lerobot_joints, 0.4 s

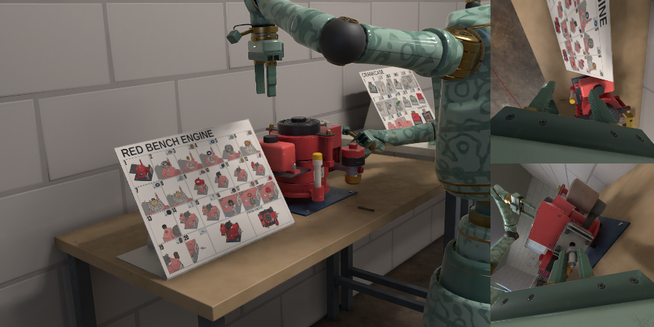R joints 26 29 -38 85 146 -59 -37, 468 -48 860, 17 98 1, 67 -11 -73, 20. L joints 116 66 -87 95 151 -137 -46, 470 404 1111, 0 0 -100, 79 -61 0, 64. Torso joints 303. Base. Camera -236 1563 1263, 54 -81 -24, -84 -55 -5
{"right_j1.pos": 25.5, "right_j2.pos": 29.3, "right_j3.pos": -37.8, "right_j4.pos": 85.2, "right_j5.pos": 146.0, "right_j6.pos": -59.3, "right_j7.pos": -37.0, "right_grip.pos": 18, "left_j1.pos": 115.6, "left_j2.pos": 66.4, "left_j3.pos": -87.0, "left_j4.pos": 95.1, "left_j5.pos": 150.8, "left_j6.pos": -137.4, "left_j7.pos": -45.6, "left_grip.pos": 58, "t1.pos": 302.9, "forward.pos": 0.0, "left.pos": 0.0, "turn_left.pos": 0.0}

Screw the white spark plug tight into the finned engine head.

{"right_j1.pos": 25.9, "right_j2.pos": 28.9, "right_j3.pos": -38.2, "right_j4.pos": 85.3, "right_j5.pos": 145.0, "right_j6.pos": -58.5, "right_j7.pos": -36.7, "right_grip.pos": 0, "left_j1.pos": 115.6, "left_j2.pos": 66.4, "left_j3.pos": -87.0, "left_j4.pos": 95.1, "left_j5.pos": 150.8, "left_j6.pos": -137.4, "left_j7.pos": -45.6, "left_grip.pos": 58, "t1.pos": 302.9, "forward.pos": -0.1, "left.pos": 0.1, "turn_left.pos": 0.0}
